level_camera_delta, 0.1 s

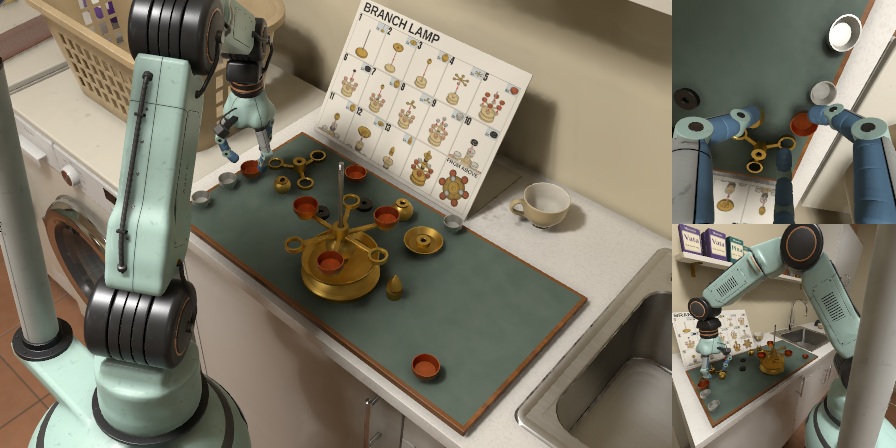R -160 914 1148, -1 100 -1, -53 1 85, 54, tips 0 -35 146, 30 18 146, -30 18 146. Base. Camera 1014, 0 69 72, 100 0 0

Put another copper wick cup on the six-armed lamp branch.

R488517529501500500500t500501500i500499500m500500500 B500500500
